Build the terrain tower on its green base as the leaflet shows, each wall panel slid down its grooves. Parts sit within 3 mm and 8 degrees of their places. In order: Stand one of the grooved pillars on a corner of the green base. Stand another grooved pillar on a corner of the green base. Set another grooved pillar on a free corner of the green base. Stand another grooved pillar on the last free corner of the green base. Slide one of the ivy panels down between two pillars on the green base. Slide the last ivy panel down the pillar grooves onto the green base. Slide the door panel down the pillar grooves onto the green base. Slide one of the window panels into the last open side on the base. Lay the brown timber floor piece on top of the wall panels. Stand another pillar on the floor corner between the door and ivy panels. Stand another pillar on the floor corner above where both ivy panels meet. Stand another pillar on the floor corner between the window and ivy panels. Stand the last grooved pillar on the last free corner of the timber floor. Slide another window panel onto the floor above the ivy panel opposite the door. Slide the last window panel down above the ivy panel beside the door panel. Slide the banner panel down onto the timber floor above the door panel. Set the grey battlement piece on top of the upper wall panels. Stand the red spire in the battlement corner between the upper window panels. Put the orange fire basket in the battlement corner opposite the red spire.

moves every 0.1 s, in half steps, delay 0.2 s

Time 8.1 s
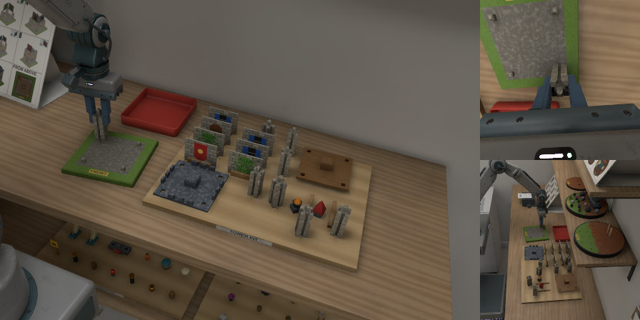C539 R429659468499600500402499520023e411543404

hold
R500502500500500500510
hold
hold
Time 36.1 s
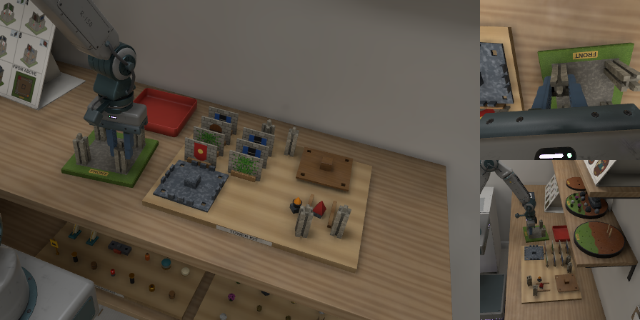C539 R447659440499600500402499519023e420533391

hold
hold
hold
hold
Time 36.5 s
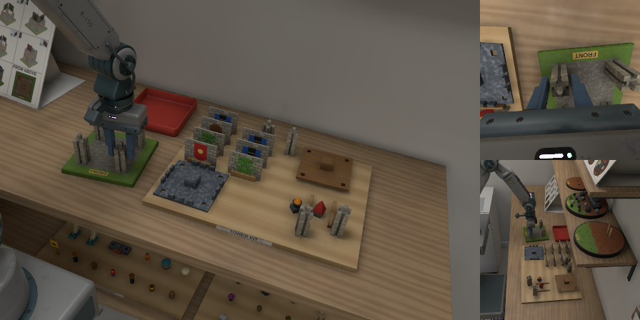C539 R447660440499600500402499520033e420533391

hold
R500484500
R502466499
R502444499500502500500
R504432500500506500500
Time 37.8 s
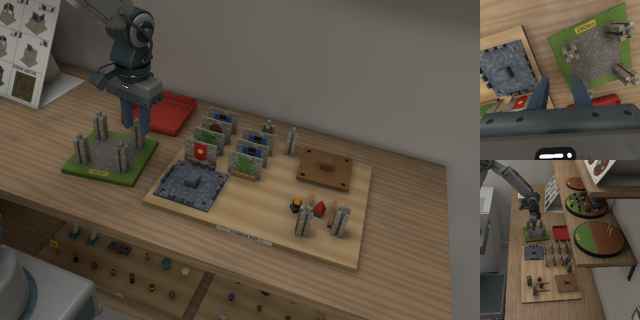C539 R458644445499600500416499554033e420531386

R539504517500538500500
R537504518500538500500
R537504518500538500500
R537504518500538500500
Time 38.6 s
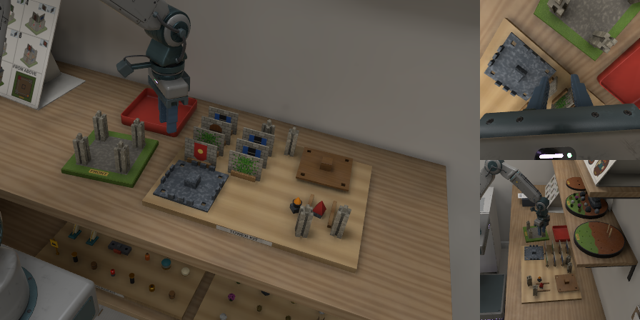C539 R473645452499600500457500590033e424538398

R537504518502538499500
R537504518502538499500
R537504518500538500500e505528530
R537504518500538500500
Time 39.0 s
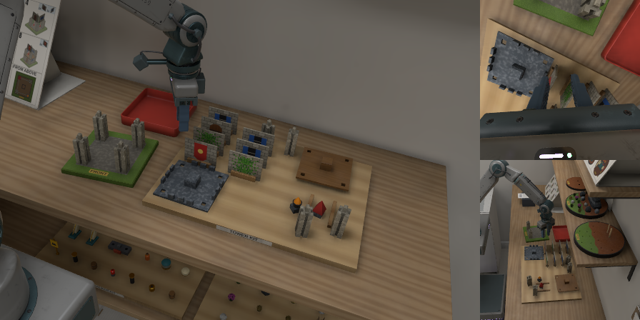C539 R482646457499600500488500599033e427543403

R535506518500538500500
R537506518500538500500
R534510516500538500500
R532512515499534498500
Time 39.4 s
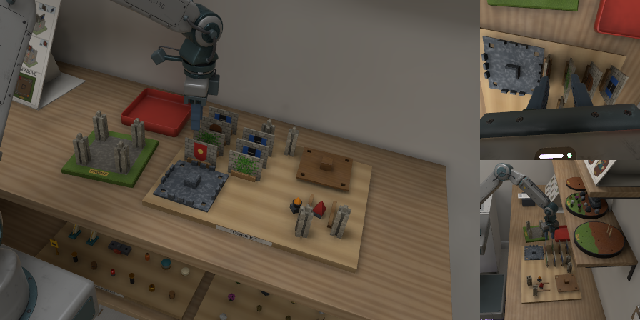C539 R489648460499600500512500599033e429549409

R524512512500524500500
R516514509502516499500
hold
hold
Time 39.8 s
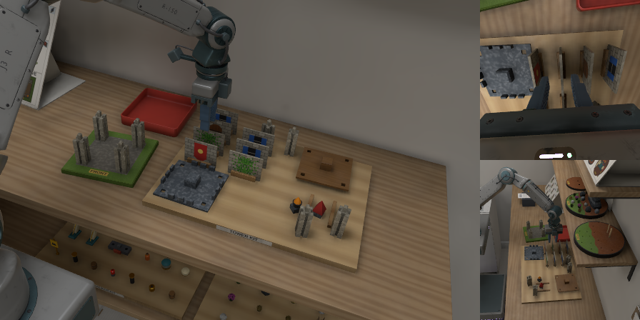C539 R494650463499600500531500595033e432554413

hold
hold
R500514500
R500526500
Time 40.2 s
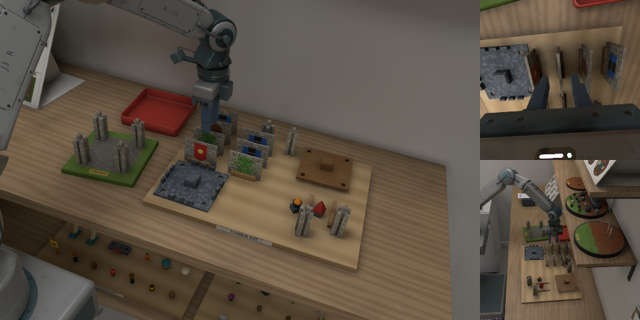C539 R495651463499600500532500595033e432554413

R500534500498500501500
R500532500
R500526500
R500518500
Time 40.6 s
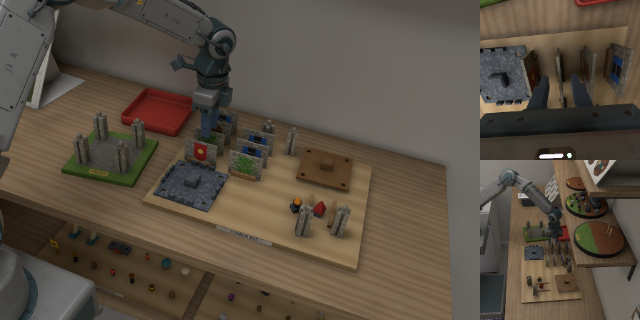C539 R495657463499600500532501595033e433557415

hold
R500504500
hold
hold
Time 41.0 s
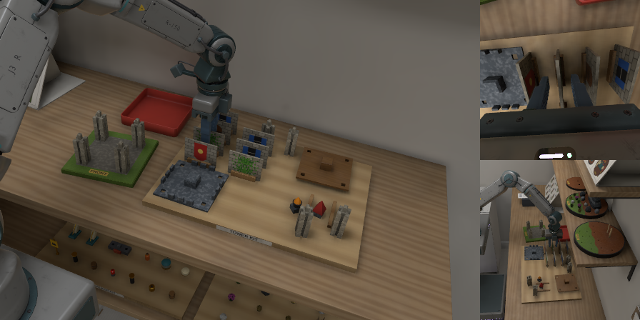C539 R495659463499600500532501595033e433558416

R500498500500500500467
hold
hold
hold
hold
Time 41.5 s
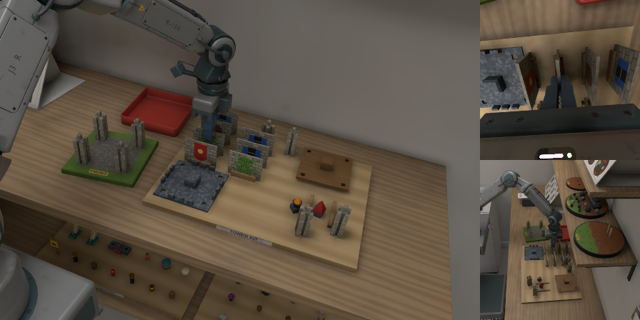C539 R495659463499600500532501595003e433558416

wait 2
R500496500
R500488500
R500466500
R497444499
R487424501
R472416500499498498500
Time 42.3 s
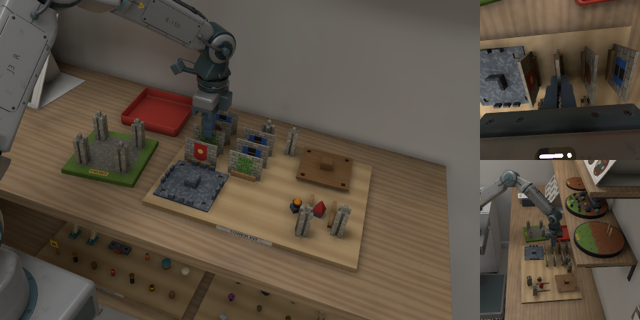C539 R495655463499600500532501595003e432555414

R445426502499496496500
R422446503499494496500
R405464505499494496500e431468473
R400476507499494496500
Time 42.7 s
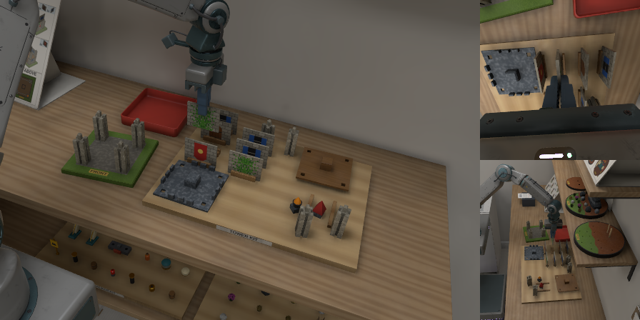C539 R486639463501600500530500595003e423546407

R397484506499494496500
R399486506499492496500
R399490506499492496500
R399496506499494496500
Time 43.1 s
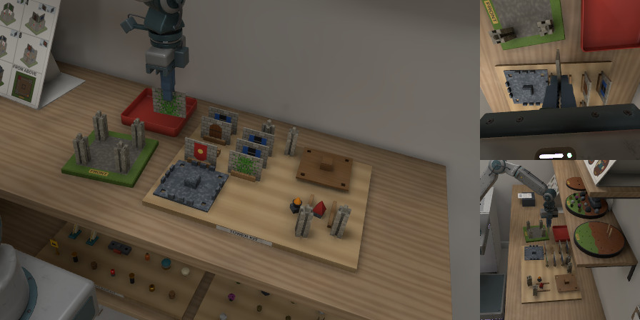C539 R463634465504600499525500597003e410541401

R405508505499494496500
R419516506499494496500
R446524504
R473526502
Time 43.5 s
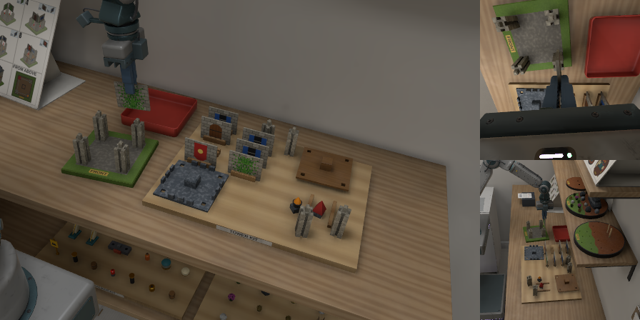C539 R445634466507600498520500598003e400539397

R492518501
hold
hold
hold
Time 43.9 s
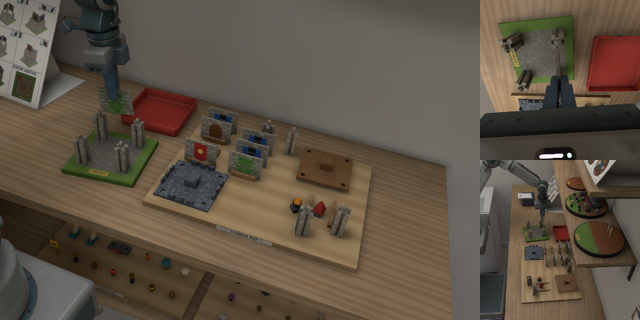C539 R440638466508600497520501598003e398540398

R502508499
R502516499
R502518499
R500514500
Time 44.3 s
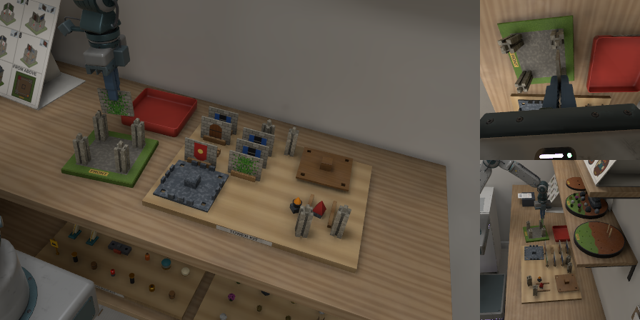C539 R440640466508600498520501598003e398540399

R497510499
R498508501
R498508501
R500510500
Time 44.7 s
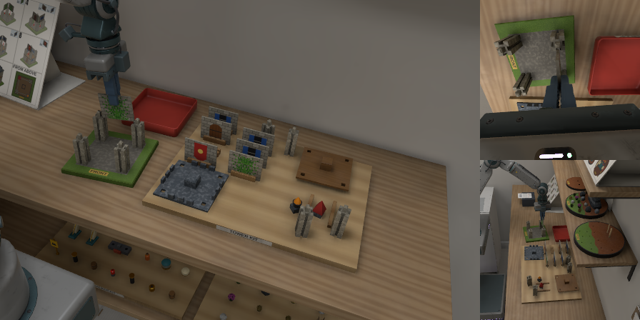C539 R440642466508600497520501598003e398541399

R500510500501500504500
R502512499502500506500
R506514498501500508500
R506518498502500510500
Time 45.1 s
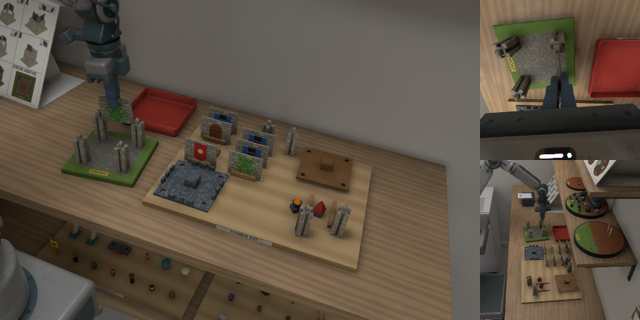C539 R440645466506600498520501598003e399542400

R504526499501500508500
R504534499501500508500
R502540499
R501542502
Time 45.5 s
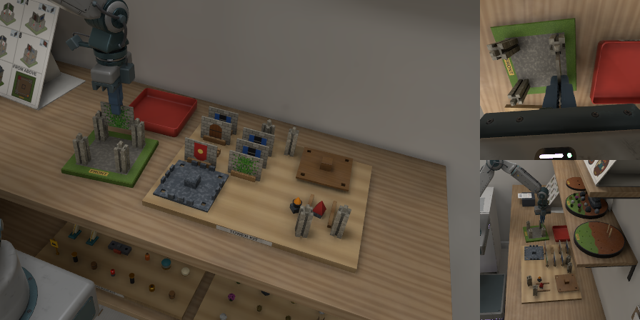C539 R440650466500600499520501598003e402543403

R500536500
R500528500
R502518499
R500510500e491508506
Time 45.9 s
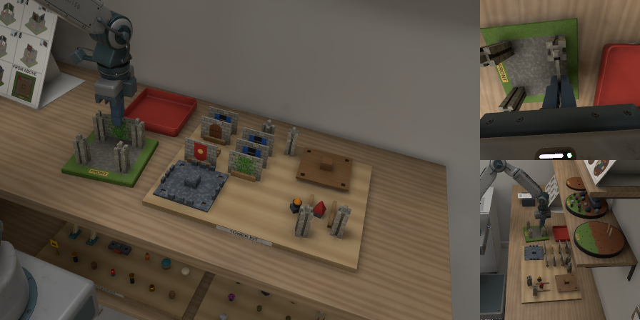C539 R441658466499600499520501598003e403546406

Re493504503
hold
hold
hold
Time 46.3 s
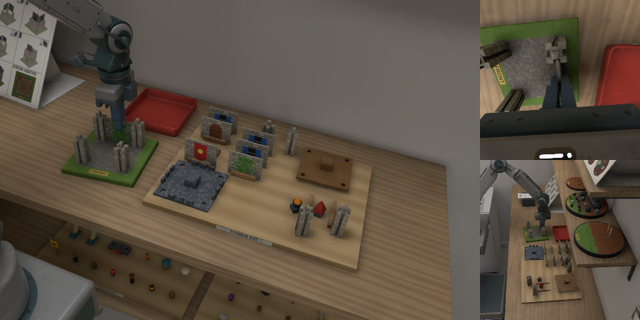C539 R440659466499600499520501598003e402547407

R500500500500500500515
hold
hold
hold
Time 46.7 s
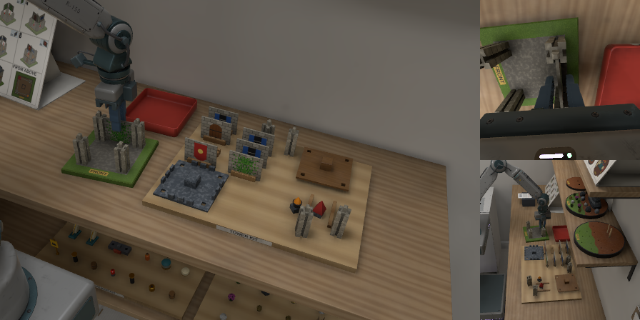C539 R441659466499600499520501598018e402547407

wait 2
R502486499
R502470499
R504448499
R511436496500502500500
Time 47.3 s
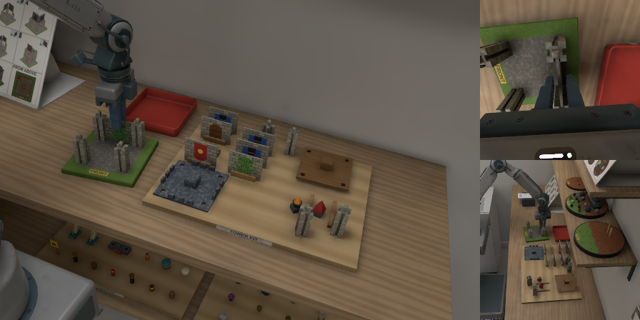C539 R441655466499600499520501598018e402546406

R540442486
R571460478500504500500
R594484471500504500500
R602498468500504500500
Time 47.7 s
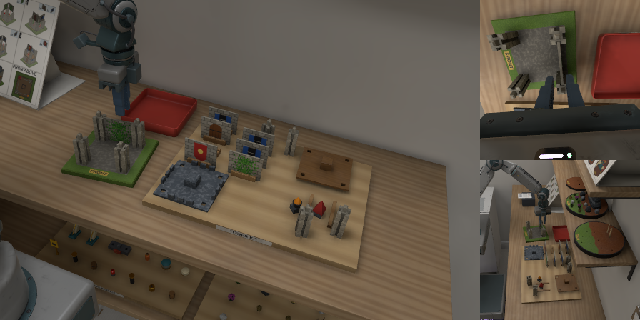C539 R448645463499600500521501598018e406541401

R603506468500504500500
R604506470500506500500
R603506468499506498500
R603506468499504498500e550518517
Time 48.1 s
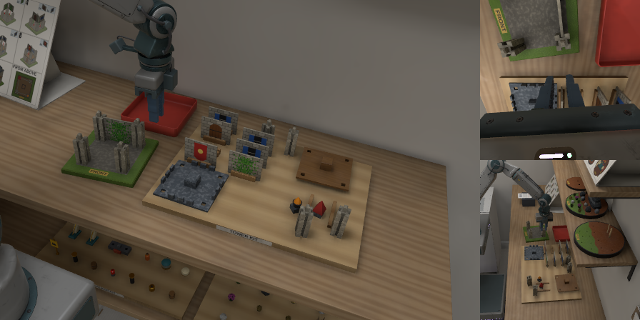C539 R472645456499600500525501597018e417542403

R605506467500504500500e553520515
R605506467500506500500
R604506470
R602506468500504500500
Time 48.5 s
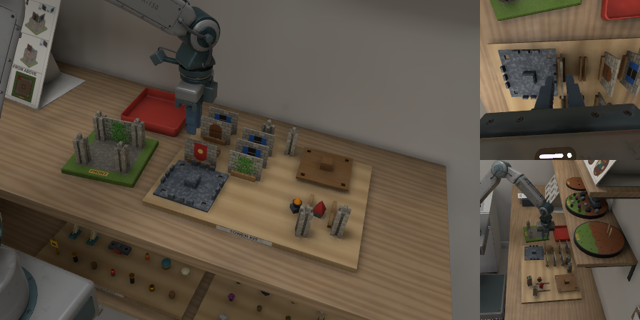C539 R492647450499600500528501596018e429546406

R598510470500504500500
R590512473499504498500
R564516481499504498500
R535518490
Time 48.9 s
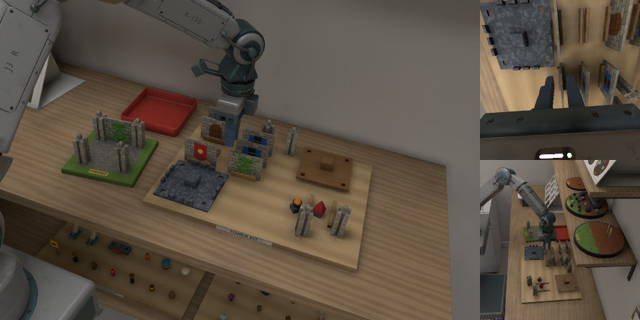C539 R514649443499600499531501595018e442551407

R513512495
R504504499
hold
hold
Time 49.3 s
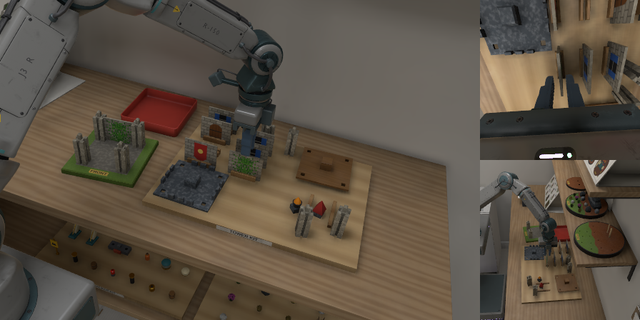C539 R517651442499600500532501595018e446553408

hold
R500512500
R500524500
R500532500
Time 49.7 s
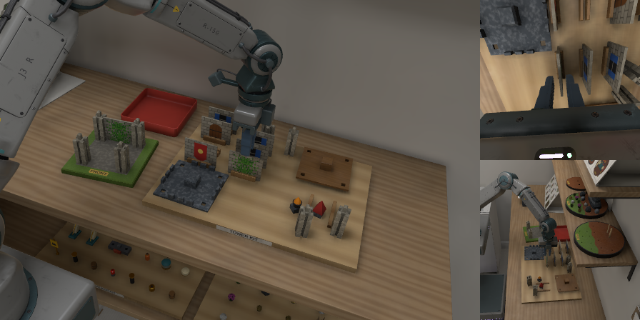C539 R517652442499600500532501595018e446554408

R500530500502500499500
R500524500
R500518500
hold
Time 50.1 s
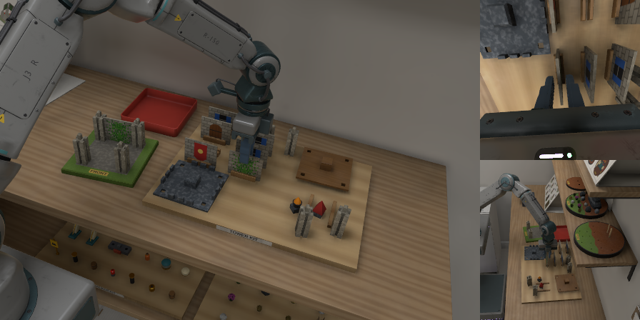C539 R517658442499600500532500595018e447556410

hold
hold
R500500500500500500482
hold
hold
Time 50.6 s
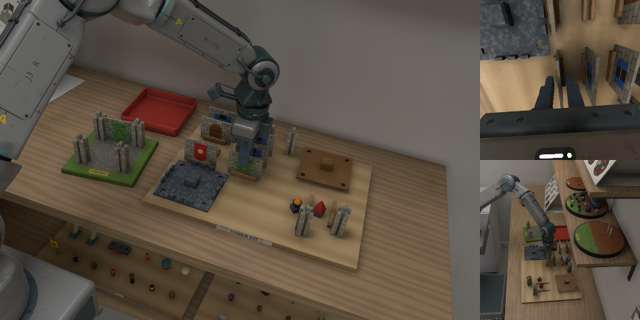C539 R517659442499600500532500595014e447556410

hold
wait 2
R500498500
R500494500
R500484500
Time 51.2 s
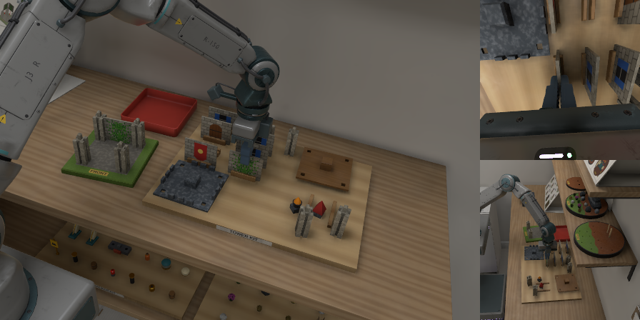C539 R517659442499600500532500595003e447556410

R499462498
R499438498
R497420499500498500500e480472482
R492414501500496500500
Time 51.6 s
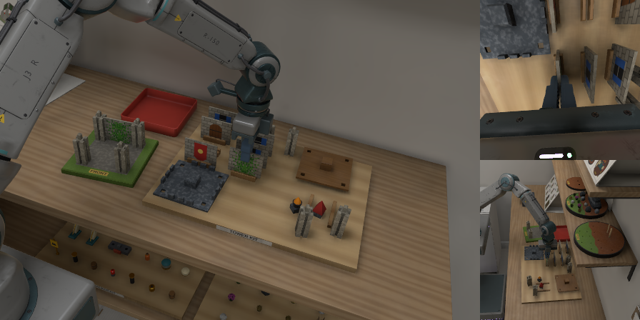C539 R517652442499600500532500595003e446553408

R474430504500486500500
R455452505499476498500
R441476508497468499500
R435486511497464499500
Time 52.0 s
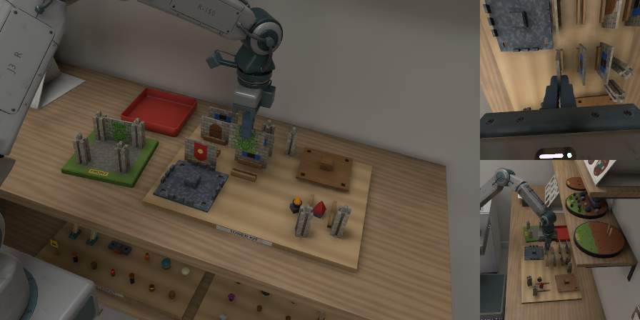C539 R513638443500600501525500597003e440546403

R435494509499464498500
R435496509501464497500
R433496509500464500500
R433498509500464500500
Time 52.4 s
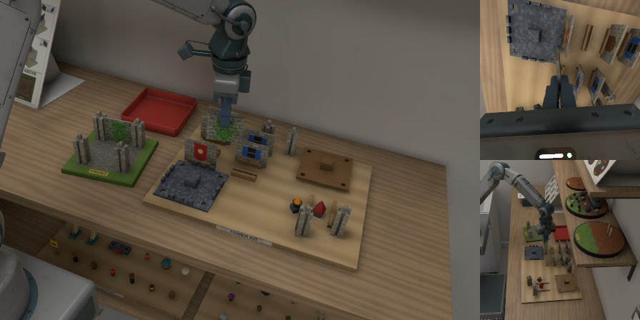C539 R500635445501600500500500600003e432540398

R435498509499466498500
R435496509499466498500
R435496511500464500500
R435498509502464499500
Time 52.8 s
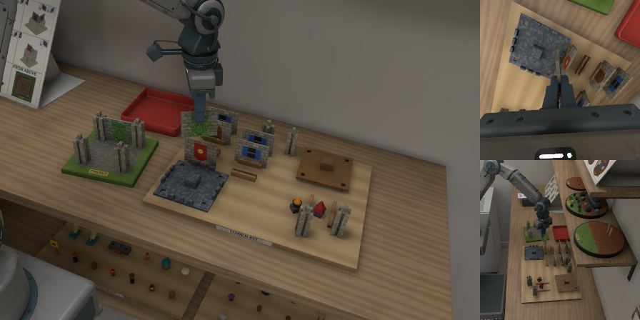C539 R484635447503600501471500596003e425535393

R435498509502464499500
R433496509502464499500
R433496511499464498500
R435496509499466498500
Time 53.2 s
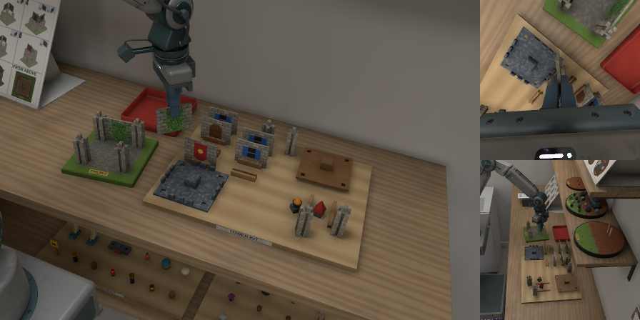C539 R470634449503600503447499585003e421531387

R433498509502466499500
R435498511502464499500e478490483
R435496509502464499500
R433496511502464499500
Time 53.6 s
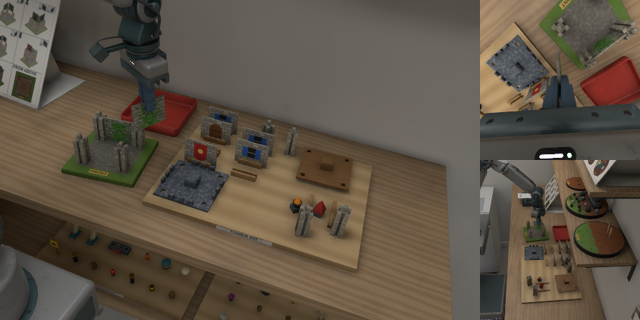C539 R458634451503600504430500571003e417529383

R433498509502464499500
R435498509500464500500
R433498509500466500500
R433500509502466499500
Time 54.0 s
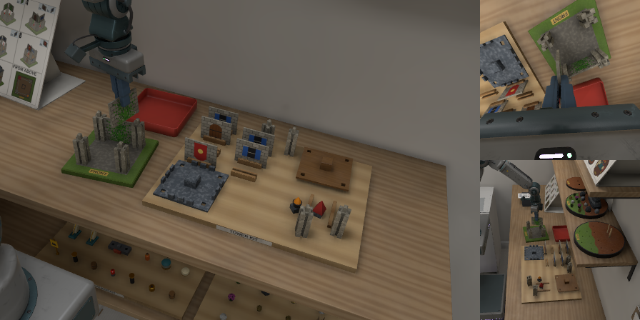C539 R444633453503600506413500550003e414527380

R437508510502466499500
R444516509503468501500
R460524507501478502500
R477526503500490500500
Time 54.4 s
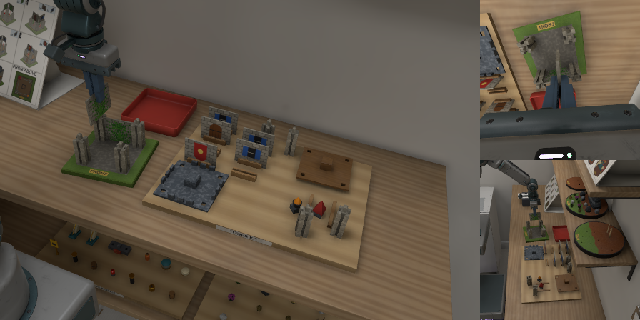C539 R430634455502600507404500527003e411527379

R492518501500496500500
hold
hold
hold
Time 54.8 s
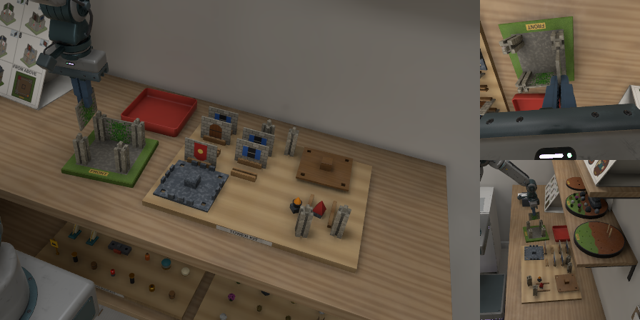C539 R426638456501600508402499519003e411528381

R500508500
R500516500
R500518500
R500512500
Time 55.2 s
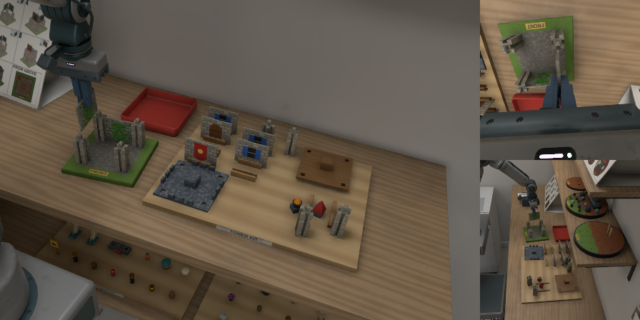C539 R426640455501600508402499519003e411528382

R499510498
R499510496
R499510498
R500510500
